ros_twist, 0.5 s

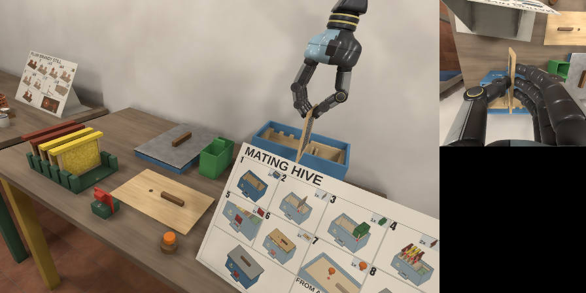R 422 -654 340, -7 5 -100, 40 91 2, 0, tips 0 -13 176, 30 10 177, 0 10 178, -30 10 178. Base. Camera -157 -458 514, 87 3 -49, 10 -99 11

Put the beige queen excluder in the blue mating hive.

twist: {linear: {x: -0.029, y: -0.167, z: -0.008}, angular: {x: 0.06, y: -0.17, z: 0.02}}
gripper: {position: 0.000}
thumb: {thumb_x: 0.000, thumb_y: 0.000, thumb_z: 0.000}
index: {index_x: 0.000, index_y: 0.000, index_z: 0.000}
middle: {middle_x: 0.000, middle_y: 0.000, middle_z: 0.000}
ring: {ring_x: 0.000, ring_y: 0.000, ring_z: 0.000}
cmd_vel: {linear: {x: 0.000, y: 0.000}, angular: {z: 0.000}}
